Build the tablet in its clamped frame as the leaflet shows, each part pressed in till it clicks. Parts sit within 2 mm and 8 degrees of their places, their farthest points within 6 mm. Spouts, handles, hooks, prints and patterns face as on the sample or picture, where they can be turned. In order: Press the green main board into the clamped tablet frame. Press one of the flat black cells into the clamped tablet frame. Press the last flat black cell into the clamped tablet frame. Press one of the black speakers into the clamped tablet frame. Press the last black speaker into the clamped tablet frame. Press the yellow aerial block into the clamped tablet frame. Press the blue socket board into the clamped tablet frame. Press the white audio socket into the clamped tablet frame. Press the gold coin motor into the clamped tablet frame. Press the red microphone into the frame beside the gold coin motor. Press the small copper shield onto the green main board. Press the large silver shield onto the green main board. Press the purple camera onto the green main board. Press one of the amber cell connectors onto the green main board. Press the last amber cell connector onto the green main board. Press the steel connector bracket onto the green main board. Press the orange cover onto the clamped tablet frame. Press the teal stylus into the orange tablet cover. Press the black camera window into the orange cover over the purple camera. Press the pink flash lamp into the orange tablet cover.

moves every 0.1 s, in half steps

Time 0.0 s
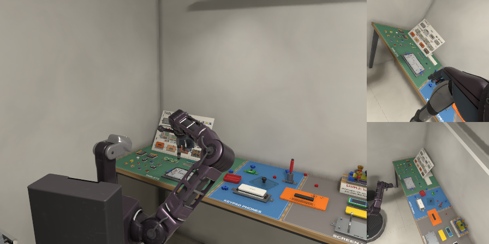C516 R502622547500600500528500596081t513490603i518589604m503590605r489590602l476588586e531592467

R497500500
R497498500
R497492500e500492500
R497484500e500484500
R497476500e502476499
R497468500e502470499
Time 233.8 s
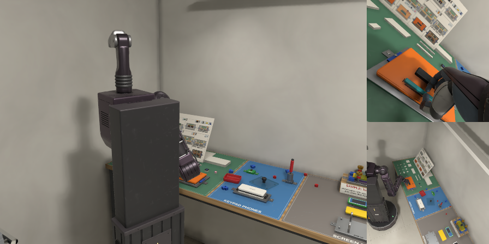C516 R500688627500600500561500580001t515528591i516545592m506538553r492535547l482535543e509639544

hold
R499500498t501508496i501492495r500501500
Rt501506497i501494497
R499500498500502500500t500502499i500498499
Rt500499500i500501500r500499500
Rt500496500i500503500
Ri500504500
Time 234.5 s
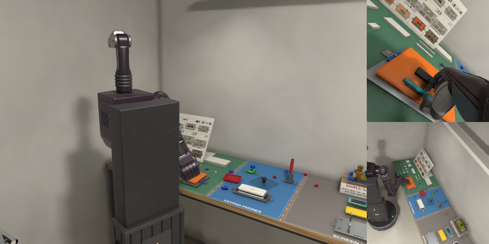C516 R500688627500600500561500579003t514527590i516546592m506538553r492535547l482535543e509639544

Rt500499500i499506500m500500501r500500501l500500501
R497500500t500501500m500499505r500498502l500499503
R496500498t500502500r500498502
R496498498r500500502l501499502
R498492497i500502500r500500501
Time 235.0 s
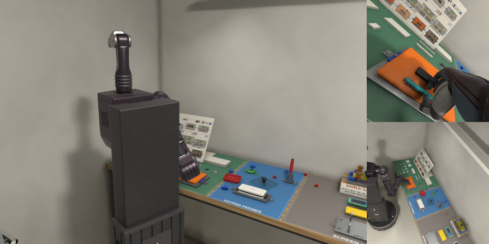C516 R500687626500600500561500579005t514527590i515552592m506537558r492534550l482533546e508639543

R499490498t500505500i500496500m499500505r500501506l501499504
R499492498
R500498497i500495500l500500503
Rt500503500i501495500r500500501
Ri501495500
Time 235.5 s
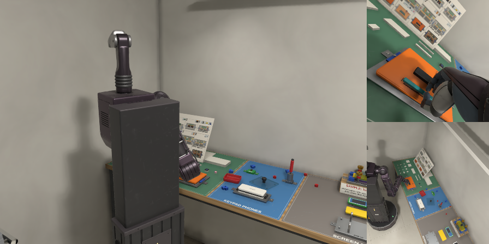C516 R500686626500600500561500579000t514532591i516546592m505536562r492534555l482533550e509639543

R497506500t500503500i501495499
R497512500t500503500
R497516500t500504500e505498504
R497516500t501501499i500498499e510496507
R500520500499500498500t501504497i501495497m500500498r500500498l500500498e506498505
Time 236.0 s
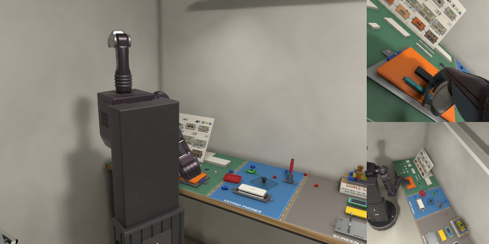C516 R500688626500600501561500579000t514534590i516544591m505536562r492534555l482533550e510638543

R500524500t501507496i501492496m500500497
R497524500r500500497l501500498
R496520498t501507498m500500497l501501498
R496508498r500500498
R497496500
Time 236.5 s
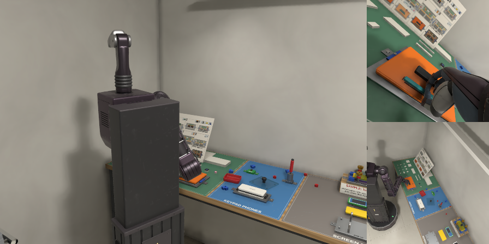C516 R500688626500600501561499579000t515534588i518542589m505537558r492534552l483534547e510638544

R497482500t501504499i499497499
R496470498t500498500i498504500m500500503r500500502l500500501
R498476497t500493501i498509501m500500504r500500503l500500502
R499490498i498509501m500500502
Rm500500502
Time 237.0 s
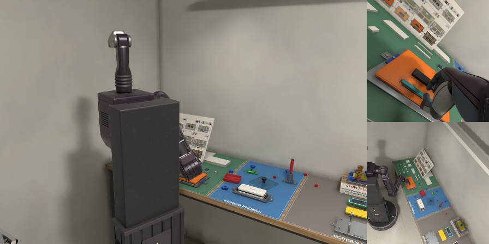C516 R500684626500600500561500579003t514528590i515551591m505536561r492534554l482534548e511638543

Rr500500501l500500501
R498498501t500495500i499505500
R501490504t500490500i499509500
R508484511l500499501
R526482525502498499500
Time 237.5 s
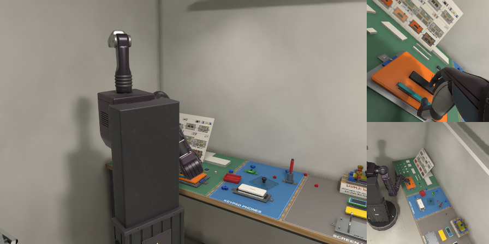C516 R502682628500600500561500579017t514518590i514560591m505536562r492534555l482533550e512637544

R544486542502496499500
R561492554e541480544
R571498564502496499500
R576502568502496499500
R577506570502496499500
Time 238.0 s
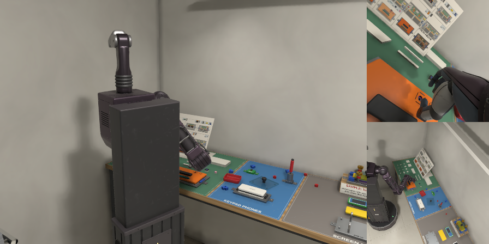C516 R520681643501600501558499581019t514518590i514561591m505536562r492534555l482533550e521633556

R575512566502496499500
R572516566503494498500
R563522558
R552528546503496498500
R530528527
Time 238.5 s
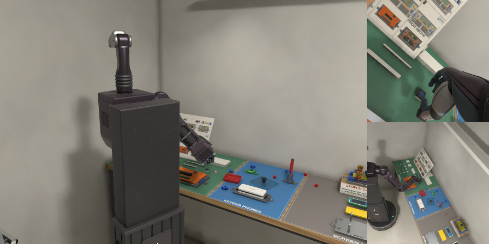C516 R538687658502600503555497584019t514518590i514561591m505536562r492534555l482533550e525628570

R514524512502498499500
R502514503
hold
hold
hold
R499508498499498498500
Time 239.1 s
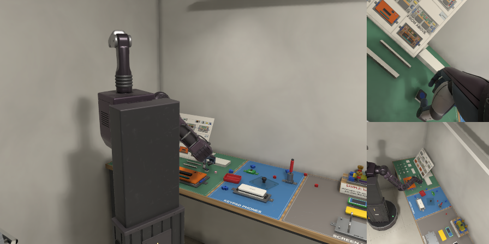C516 R539689659502600503554496584019t514518590i514561591m505536562r492534555l482533550e524628573

R498518497
R499518498500498500500
R499512498t500505500i500495500
R497506500
R497504500i501495500
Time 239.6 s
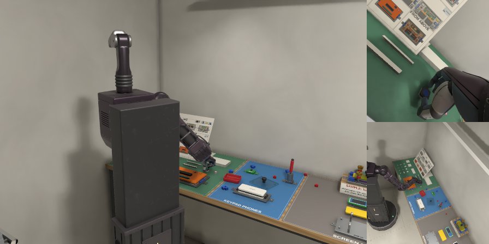C516 R539693659502600503553497585015t514520590i514558591m505536562r492534555l482533550e523629573

R497502500t500502500i501495500
Rt500502500i501495500
Rt500502500i500495500
Rt500500499i500499499
R499498498t500503498i500497498m500500498r500500499l500500498
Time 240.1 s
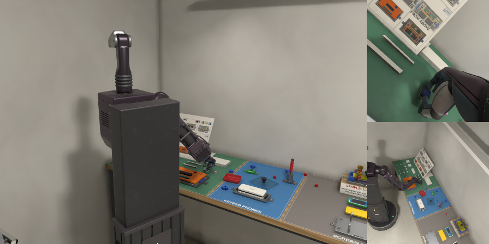C516 R539694659502600503553497585010t514522591i515553592m505536562r492534555l482533550e523629573

R499488498m500500497r500500497e512492499
R495474496t501504499i501495498
R484456485t500504499i501494498m500500497r500500498l501500498
R470446470t500505498i501493497r500500498
R450454450t500506497i501493497m500500497r500500498l501501498
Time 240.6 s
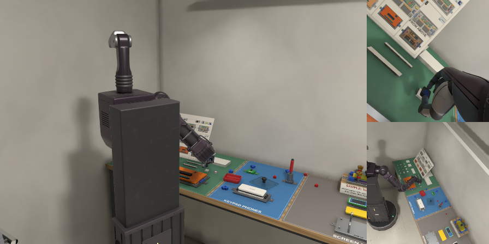C516 R536685656502600503553497585009t515523591i515553592m505536558r492534552l483533547e526628568

R431470434
R430492433m500500497r499500498l500500498
R442514443
R464524465
R480526483m500501498r500501498l500501498
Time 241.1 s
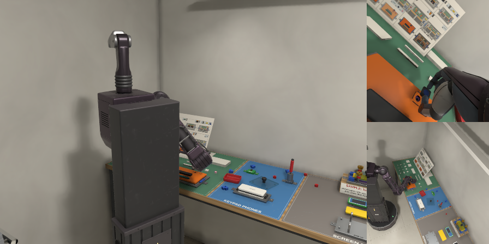C516 R521684641502600503553496585009t515523591i515553592m505536554r491534549l482533545e522632554

R492516496
hold
R497500500
hold
R497500500t500507497i501492497r500501500l500501500
R497504500t500508497i502490496e504496505
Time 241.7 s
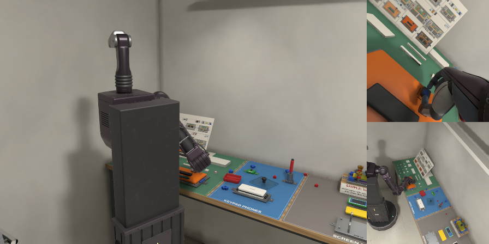C516 R520686641502600503553497585010t515523591i515553592m505537553r492535547l482534543e521633553

R497508500500502500500t500508496
R499510498t500509496r500501499
R497508500t500507497i501493496
R497504500t500502499i500497499r499500500
Rt500498500i500501500r500499501
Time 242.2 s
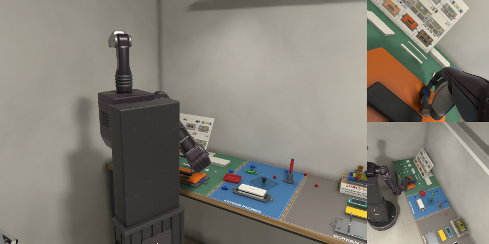C516 R520688641502600503554497584010t514524591i515553592m505537553r492536547l482535543e520633554

Rt500496501i500503500
Rt500495501i500503500
hold
Rt500495500
Rt500494500
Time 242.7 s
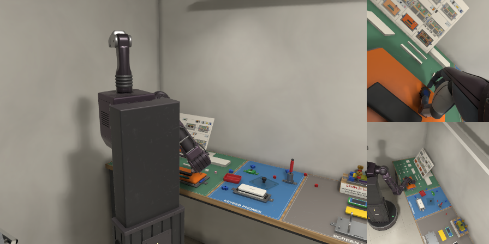C516 R520688641502600503554497584012t514523590i515557593m505537553r492535548l482535543e520633554

hold
R495500494t500493501
R494498492t500492501
R494494492497500500500
R495492494494500502500t499492501i500497499m500499510r500499508l501498507
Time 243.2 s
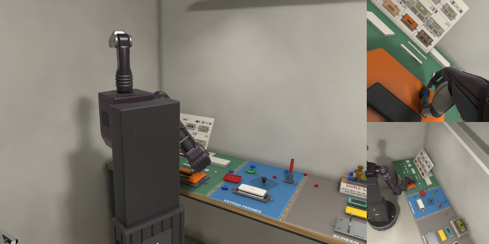C516 R520688641501600502554498584013t514522590i515557593m505537553r492535548l482535543e521633554

R500494497486500508500t500498500i500496498m500499509r500499507
R505496504478500514500t500507498i501493497m500500505r500500503l500499503
R504498505483500510500t500510497i501492496m500500498r500500498l500500498
R500498503494500505500t501504500i500499501m500500502r500500502l500500501
Rt500502501
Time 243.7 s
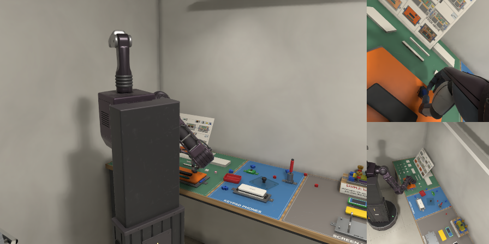C516 R521687640494599490554512584006t514525589i516549589m505536559r492534553l482533548e524630559

Rt500501501i500498502
Rt500503501
Rt500504500i500495500
Rt500504500i500495500
Rt500504500i501495500
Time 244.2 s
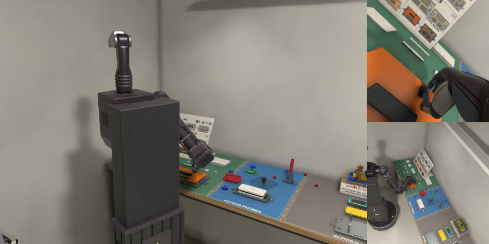C516 R521687640493599490554512584001t514528590i515547592m505536563r492534556l482533550e524630559

Rt500504500
Rt500504500
Rt500504500
Rt500504500
R497508500t500500499i500498499
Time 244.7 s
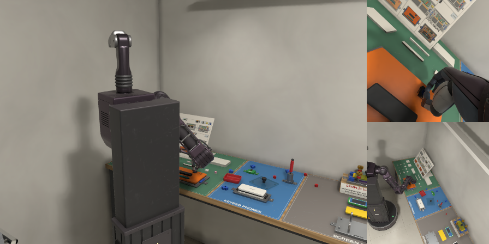C516 R521687640494599490554512584000t514533591i516543592m505536563r492534556l482533550e524630559

R497514500t500502498i500496498m500500498r500500498l500500499
R497516500506500495500t501502498m500500497l500500498
R496516498513500490500r500500497
R496520495513500490500m500500498l500500498
R495526496510500493500t501504499i501497499m500500498r500500498
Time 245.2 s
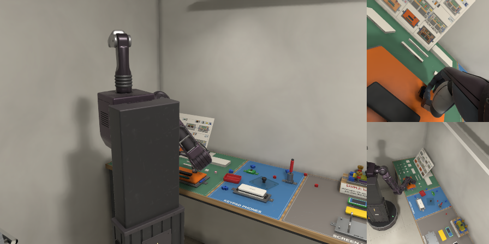C516 R521689641498600497554504584000t514532590i516541590m505536560r492534553l482533548e521632556

R495526496505500496500t501508497i501495497m500500498r500500498l500500498
R495522496t501509497i501493497m500500497r500500498
R496510498r500500498l501501498
R496496498m500500498
R496482498t501505499i500497499m500500501r499500500l501500500
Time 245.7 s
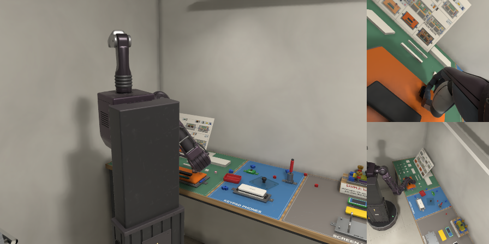C516 R521689641500600501554499584000t514533589i517541590m505536556r492534550l482534545e521633555

R498472497t501499500i499505500m500500504r500500502l500499503
R498476497t500494501i498510501m500500505r500500505
Ri499509501m500500504
Rl500500501
R498500501t500498500m500500502l500500501
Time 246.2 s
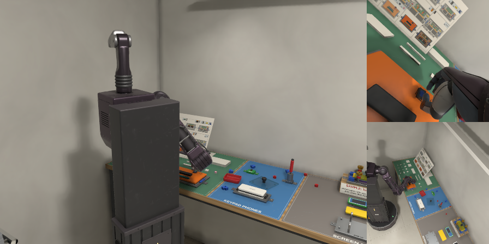C516 R521685640500600500554500584003t514528591i515551592m505536561r492534555l482533548e522632554

R498500501498496501500r500500501l500500502
R497504502494482502500
R498508504489470506500t500506500i500495500
R498510504486478508500t500505500e536468528
R498508501485492506500t500505500i500495500
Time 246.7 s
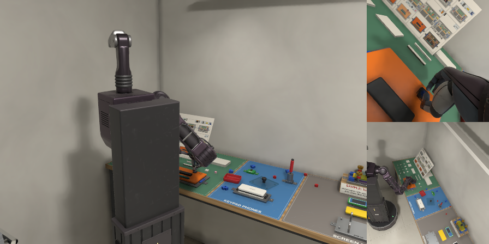C516 R521686641497600493541508591000t514531591i515548592m505536563r492534556l482533550e528627558

R498504501t501503500i501495500
R497502500t500503500i500495500
R497506500500500500500t500503500
R497512500t500500499i500498499
R497514500508500497500t501503498i501496497m500500498r500500499l500500499
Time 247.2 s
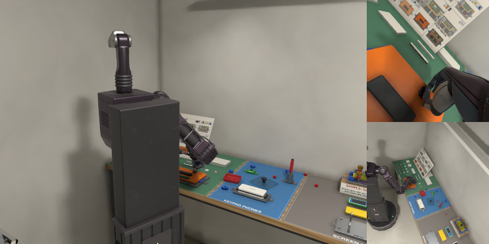C516 R521688641496599489540512591000t514534591i516544593m505536563r492534556l482533550e528626560

R496514498514500495500r500500497l500500498
R495512496515500494500m500500497
R495508496511500494500t501506497i501495498l501500498
R495504496505500496500t501509496i501492496m500500497r500500498l501500498
R496502498r500500498
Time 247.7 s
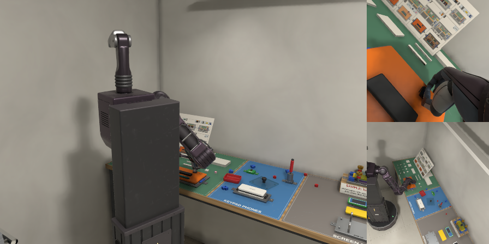C516 R521689641500600500541500591000t515534590i517542590m505536559r492534552l482533547e526629555

R496500498500508500500i501492496m500500497r500500498l500500498
R499500498500516500500r500500498
R499500498500520500500m500500497r500500498l500500498
R499502498500518500500r500500498
R499502498500512497500l500501498
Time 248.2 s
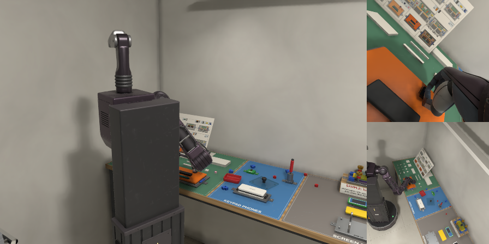C516 R521688641499600500551500586000t514535590i516542591m506536555r492534549l482533545e522632555

R499504498m500501499r500501499
R497508500500500500500m500501499
R499514498m500501499r499501499l500501499
R499520498m500501499
R499526498r500501499
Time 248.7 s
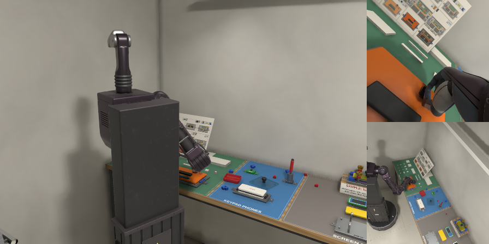C516 R521689641500600501553499585000t514534590i516542590m506538553r491535548l482535543e521633555

Rr500501499
hold
Rr500501500
R498522497
R498510497
R498498497
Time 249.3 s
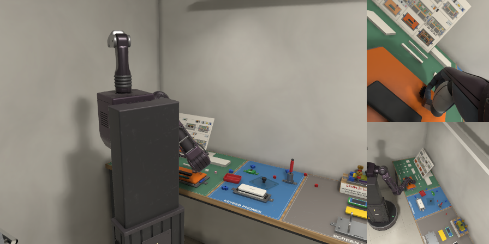C516 R521689641500600501553499585000t514534589i516542590m506538553r492536547l482535543e520633555

R499482498t502505498i501497498m500500502r500499501l500500501
R498470497t501498500i499504500m500499503r500498503l500499503
R496476498t501493500i499509500m500498507r500498507l501498506
R497490500m500499506l500499504
Ri499506501m500498504
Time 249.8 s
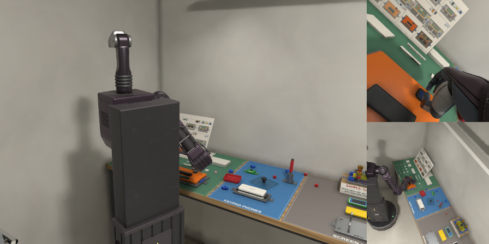C516 R521685641500600500553500585001t515529590i515550591m506536559r492534553l482533548e522632554

Rm500500502r500500502l500500501
R500498500t499495500i499505500m500501502l501499502
R503488500
R512478503
R537478512502500499500
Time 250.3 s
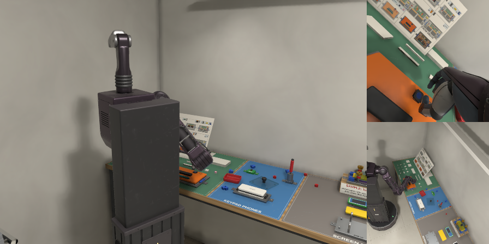C516 R522683641500600500553500585010t514524590i514556591m506537562r492534555l482532550e523631554

R564484522
R588496531503502498500e536468528
R604510535e532468536
R597524532503502498500e519478538
R574532525505500496500
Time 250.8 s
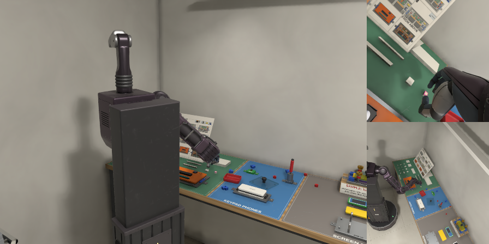C516 R545684649501600502554498584011t514523590i514556591m506537562r492534555l482532550e531624562

R544532515
R518528507
R503518500502502499500
hold
hold
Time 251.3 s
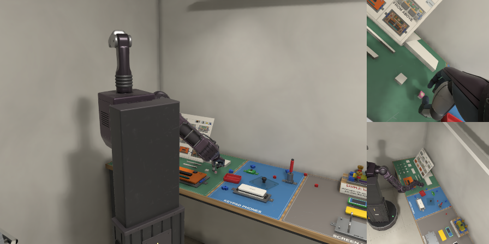C516 R552690651502600504554495584011t514523590i514556591m506537562r492534555l482532550e530625565

hold
R500508503499496498500
R500518503499494498500
R500518503
R497514500t501504500i501496500
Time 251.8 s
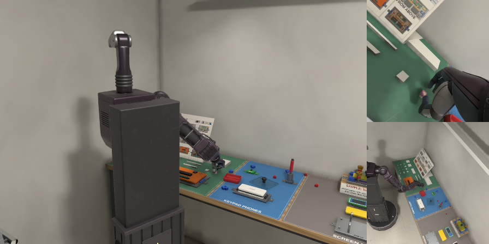C516 R552692651503600504552495585011t514523590i514556591m506537562r492534555l482532550e529625567

R497508500
R499504498i500496500
Rt500502500i500496500
Ri500496500
Rt500502500i501496500
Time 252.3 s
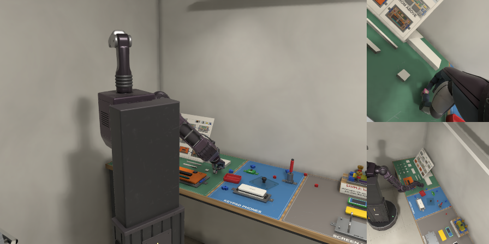C516 R552694651503600504552495585004t515527590i515550591m506537562r492534555l482532550e529625567

Rt500497500i501495500
R497498500t500500499i500499499
R496488498t500504498i500498498m500500498r500500498l500501499
R492474496m500500497l500500498
R480456487t501505499i501497499r500500497
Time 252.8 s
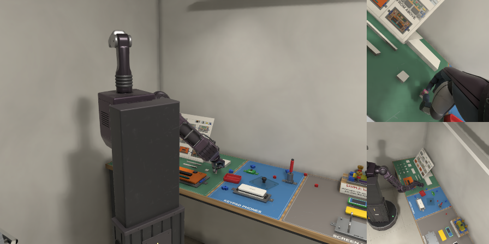C516 R552691651503600504552495585003t514527590i515548591m506537560r492534554l482533549e530625566

R462446476t501506498i501495498m500500497l500500498
R436452458i501494498r500500498l501500498
R416470445t501506497m500500497r500500498
R415492446501502502500i501494497r500500498l501501498
R425512454500502503500m500500497r500500498l500500498e472522459
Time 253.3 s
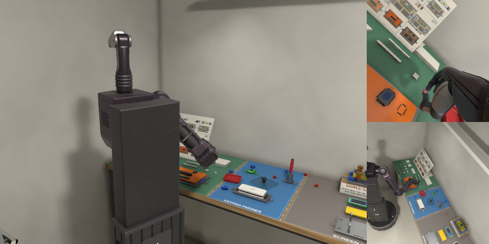C516 R535682640503600505553495585002t515528590i516548592m506537556r492533551l483533546e527628551

R453524470
R476528485m500500498r500501498l500500499
R490518497
R494506499
Rm500501499r499501499l500501499
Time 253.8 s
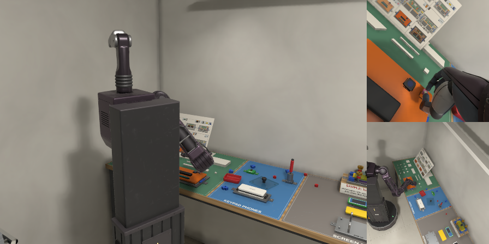C516 R529686636502600504553496585002t515528590i516548592m506537554r492534548l482533544e523630548

hold
R500500500499502498500t501507497i501493496
R499504498499506498500t501509496i501492495r500501499l500501499
R498508497500510500500
R498508497i502491495
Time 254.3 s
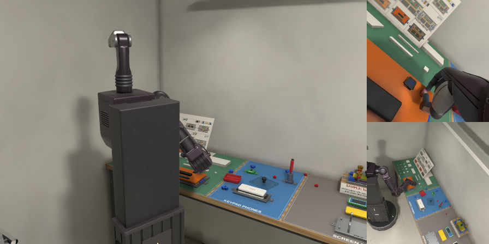C516 R529688635502600503557496582003t515528591i515548592m506538553r492536547l482535543e522632548

R499506498t501507497i502493497
R499504498t500503499i500498499
R497502500t500499500i499501500
Rt500496500i499503500
Ri499503500
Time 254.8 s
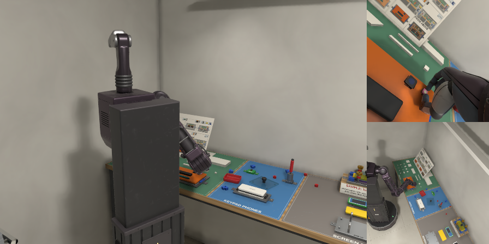C516 R529689635502600503557496582006t515526590i515550592m506538553r492536547l482535542e521632548

Rt500499500i499504500m500499502r500500501l500499502
Rm500499505r500497503
R497498500m500498506r500498505l500498505
R496496498m500499506r500499503l500500503
R498494497498500501500r500500502l500500502
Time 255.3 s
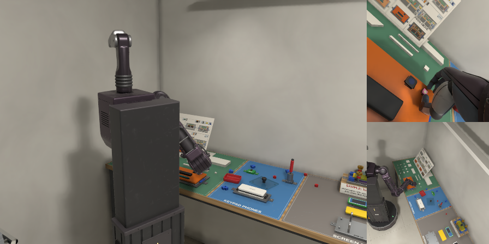C516 R529688635502600503557496582006t515526590i515553592m506536560r492534551l482533547e521632548

R499490498495500504500t500505500i501494500m500501503r500500504l501500503
R498486501489500506500
R498486504484500509500i501494500
R498490504t500502500i501494499
Rt500502500
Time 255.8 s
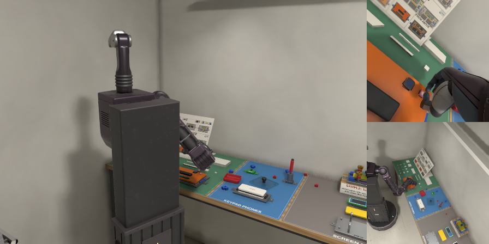C516 R529685635497600495557506582000t515531591i516546592m506537562r492534555l482533550e525629551

Rt500503500i500497499
Rt500504500
R498500501498502501500t500504500i500499500
R498506501494512505500t500500499
R498512501490520507500t500502498i500497498m500500499r500500499l500500499
